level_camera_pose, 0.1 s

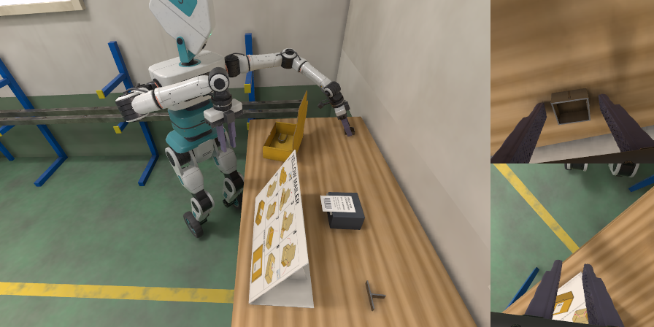R -103 569 765, 0 100 0, 79 0 61, 31. L 511 800 1169, 45 89 -8, 17 0 99, 78. Base. Camera 820, -4 65 76, 100 7 0
R474642441500600500579500561031 L628700542545589492517500599078 B500500500

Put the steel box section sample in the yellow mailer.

L628700542545589492517500599038
